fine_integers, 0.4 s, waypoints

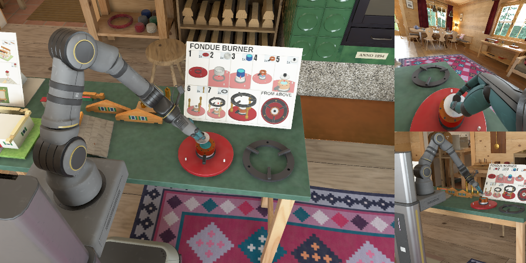R 331 -307 105, 34 -47 -81, -81 -58 0, 5, tips 13 28 104, 13 52 105, 6 38 53. Base. Camera -402 -422 936, 66 12 -74, 14 -99 -3
33085,-30709,10514,24497,-12582,7838,491,1283,2755,10403,1328,5246,10542,561,3765,5312,0,0,0

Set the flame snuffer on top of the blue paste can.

32716,-32031,9243,24329,-12644,7859,0,1374,3783,10075,1407,4194,10213,561,3771,5310,-1,2,-1
